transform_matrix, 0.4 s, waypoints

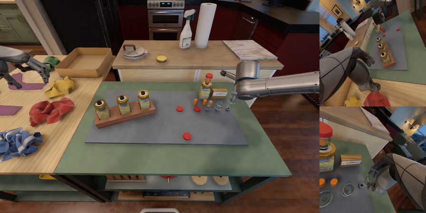R 670 -401 119, 0 0 -100, 69 -72 0, 24, tips 15 30 133, 26 70 135, 7 71 135, -11 46 60. L 545 480 305, 0 0 -100, -54 84 0, 67, tips 12 -9 134, 25 -93 136, 7 -93 135, -11 -43 71. Base. Head 0 46. Camera 136 1 598, 70 0 -72, 0 -100 0
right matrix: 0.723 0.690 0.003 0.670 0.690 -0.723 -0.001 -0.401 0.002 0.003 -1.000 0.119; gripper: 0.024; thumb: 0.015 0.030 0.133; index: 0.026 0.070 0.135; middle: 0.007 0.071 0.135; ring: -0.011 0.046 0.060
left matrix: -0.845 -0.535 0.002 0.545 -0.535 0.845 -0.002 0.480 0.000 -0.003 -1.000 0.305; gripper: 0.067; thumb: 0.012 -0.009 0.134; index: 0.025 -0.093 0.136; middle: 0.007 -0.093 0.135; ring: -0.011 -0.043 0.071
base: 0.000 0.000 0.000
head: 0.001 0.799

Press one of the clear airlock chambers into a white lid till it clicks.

right matrix: 0.705 0.709 0.005 0.671 0.709 -0.705 -0.009 -0.333 -0.003 0.009 -1.000 0.161; gripper: 0.010; thumb: 0.017 0.050 0.127; index: 0.024 0.060 0.132; middle: 0.006 0.061 0.132; ring: -0.011 0.045 0.061
left gripper: 0.068; index: 0.025 -0.094 0.135; middle: 0.006 -0.093 0.135; ring: -0.011 -0.044 0.071
